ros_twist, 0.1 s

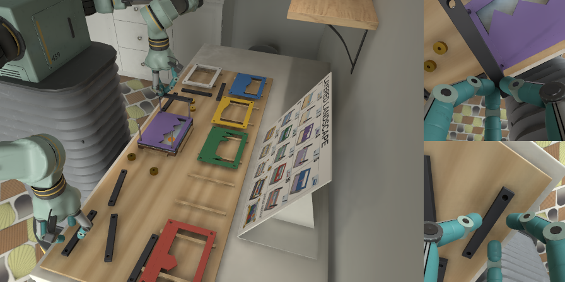R 365 -437 861, -1 0 -100, -100 -1 1, 33, tips 0 -25 147, 21 12 146, -21 12 147. L 389 64 949, 0 0 -100, -1 -100 0, 3, tips 0 16 144, 8 -4 143, -2 -4 144. Base. Camera 770 -735 1499, -19 73 -66, 96 28 3

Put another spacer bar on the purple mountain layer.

right_twist: {linear: {x: 0.003, y: 0.004, z: 0.000}, angular: {x: 0.00, y: 0.00, z: 0.00}}
right_gripper: {position: 0.034}
right_thumb: {thumb_x: 0.000, thumb_y: 0.000, thumb_z: 0.000}
right_index: {index_x: 0.000, index_y: 0.000, index_z: 0.000}
right_middle: {middle_x: 0.000, middle_y: 0.000, middle_z: 0.000}
left_twist: {linear: {x: 0.003, y: 0.004, z: 0.000}, angular: {x: 0.00, y: 0.00, z: 0.00}}
left_gripper: {position: 0.017}
left_thumb: {thumb_x: 0.000, thumb_y: 0.000, thumb_z: 0.000}
left_index: {index_x: 0.000, index_y: 0.000, index_z: 0.000}
left_middle: {middle_x: 0.000, middle_y: 0.000, middle_z: 0.000}
cmd_vel: {linear: {x: 0.000, y: 0.000}, angular: {z: 0.00}}
